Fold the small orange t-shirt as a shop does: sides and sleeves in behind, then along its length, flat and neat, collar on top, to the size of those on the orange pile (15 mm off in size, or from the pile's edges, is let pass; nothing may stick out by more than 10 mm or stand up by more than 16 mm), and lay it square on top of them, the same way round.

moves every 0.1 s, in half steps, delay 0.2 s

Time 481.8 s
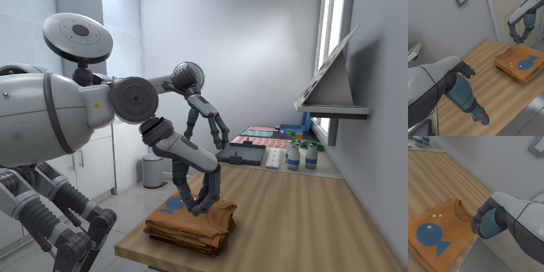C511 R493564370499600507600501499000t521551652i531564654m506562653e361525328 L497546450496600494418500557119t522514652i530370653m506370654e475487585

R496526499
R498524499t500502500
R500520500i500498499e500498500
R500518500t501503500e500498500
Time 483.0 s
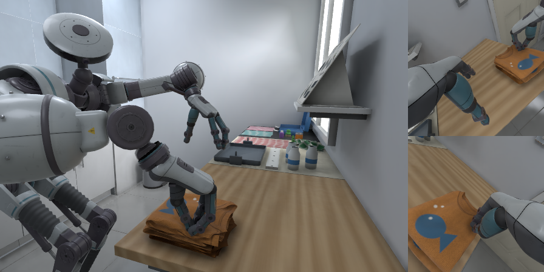C511 R492575370500600507600500499000t521553652i532562654m506560653e357525328 L497546450496600494418500557119t522514652i530370653m506370654e475487585

hold
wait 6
R501500498
R501496498
R500492500
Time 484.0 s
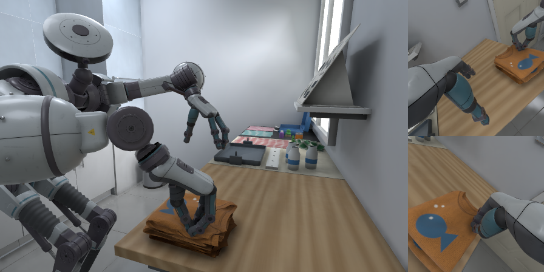C511 R492576370500600507600500499000t520553652i530563654m506559653e357525328 L497546450496600494418500557119t522514652i530370653m506370654e475487585

R500488500
R500484500
R500482500
R500480500
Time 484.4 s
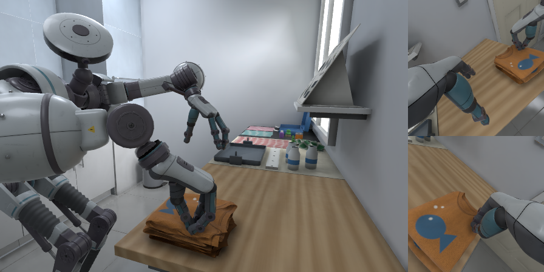C511 R492574370500600507600500499000t520553652i530563655m506559653e357525328 L497546450496600495418500557119t522514652i530370653m506370654e475487585

R500480500
R500478500
R500476500
R500484500t504523490i499484492m500496497
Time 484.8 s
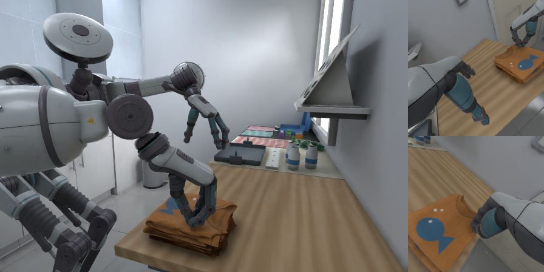C511 R492570370500600507600500499000t520553652i530563655m506559653e357524328 L497546450496600494418500557119t522514652i530370653m506370654e475487585

hold
Ri498483492
Rt504525489i496482492m501495497
Rt503518492i497487494m501497498
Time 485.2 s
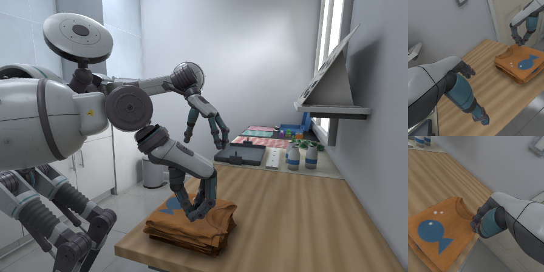C511 R492567370500600507600500499000t521554652i533563654m506560652e358524328 L497546450496600494418500557119t522514652i530370653m506370654e475487585

R501496498t502513494i497490495m500500499
R505484489t499489502i499509502m499521505
R512472479t498454505i500544505m498546507
R520470468t497440502i502557502m497560503
R523474463t501443497i499552496m501543499
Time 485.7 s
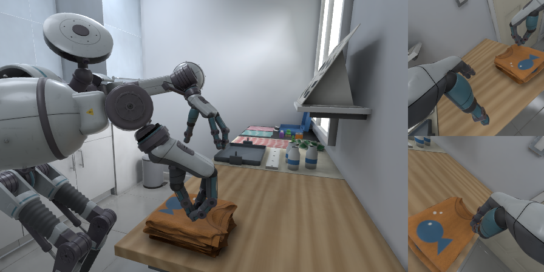C511 R492565369500600507600500499000t521553651i532565655m505565653e358524328 L497546450496600494418500557119t522514652i530370653m506370654e475487585

R527480465i498530494
R527484468i497514496m502512497
R529490469t501496499
R530492470i499501500
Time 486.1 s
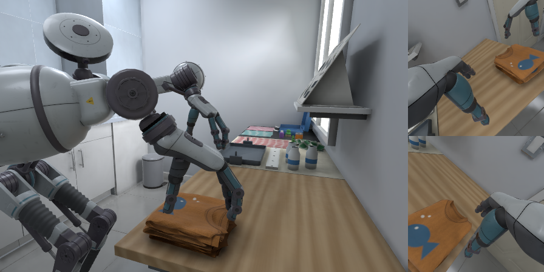C511 R497560362500600507600500499114t520489653i532626655m505623657e362524328 L497546450496600495418500557119t522514652i530370653m506370654e475487585

R533494474i500499500
R531494476t501501500i500499500e528498505
R529496479e524498504
R525496481e521504505
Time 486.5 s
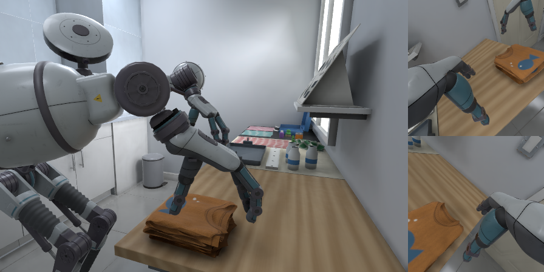C511 R504558355500600508600500499119t521485652i530630653m505630655e368526330 L497546450496600495418500557119t522514652i530370653m506370654e475487585

R522500486
R518500488
R510500492
hold
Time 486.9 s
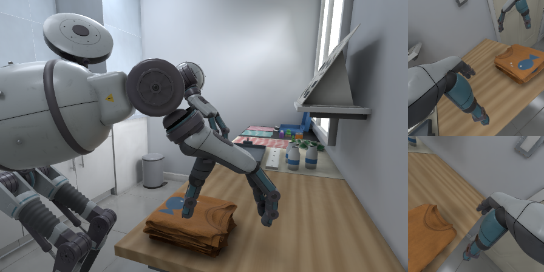C511 R509557351500600507600501499119t522486652i530630653m505630655e373527331 L497546450496600495418500557119t522514652i530370653m506370654e475487585

hold
hold
hold
hold
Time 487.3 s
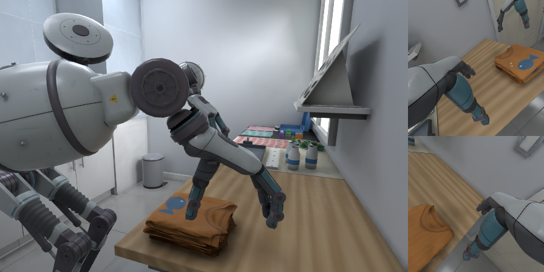C511 R511557350500600507600500499119t522486652i530630653m505630655e374527331 L497546450496600495418500557119t522514652i530370653m506370654e475487585

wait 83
R493496495
R485490490
R477484484
R469482481
